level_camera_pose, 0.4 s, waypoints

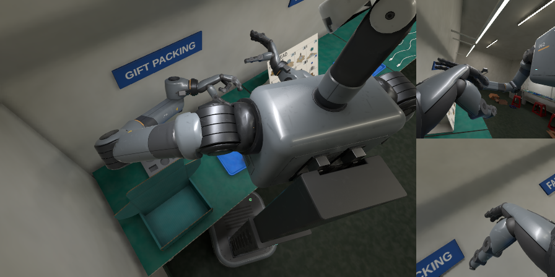R 189 596 781, -96 7 28, 22 -42 88, 96, tips 17 -13 122, 29 106 123, 6 107 125, -18 107 121. L 106 632 551, 81 38 -44, -58 55 -60, 53, tips 17 -12 124, 27 -82 125, 6 -82 124, -13 -40 67. Base. Camera 1838, 2 87 50, 100 -2 0
R547649445404507528522458588096t500500500i500500500m500500500r500500500 L527658388581538456442555440053t500500500i500500500m500500500r500500500 B500500500

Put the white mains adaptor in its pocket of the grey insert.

L534677375556557440420556479054
